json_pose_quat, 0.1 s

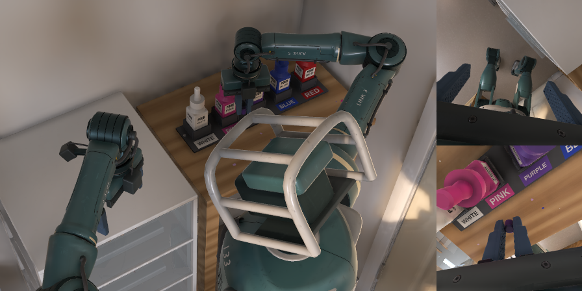R 307 -426 103, -1 0 -100, -80 -61 1, 13. L 348 58 274, 0 0 -100, 0 -100 0, 110. Base. Camera -120 653 1336, 27 -59 -77, -89 -45 3
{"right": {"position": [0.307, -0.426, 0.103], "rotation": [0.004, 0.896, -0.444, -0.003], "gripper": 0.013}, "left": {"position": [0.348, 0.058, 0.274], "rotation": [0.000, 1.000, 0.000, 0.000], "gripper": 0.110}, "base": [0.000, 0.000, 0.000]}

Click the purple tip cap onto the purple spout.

{"right": {"position": [0.315, -0.470, 0.144], "rotation": [0.004, 0.900, -0.436, -0.003], "gripper": 0.000}}
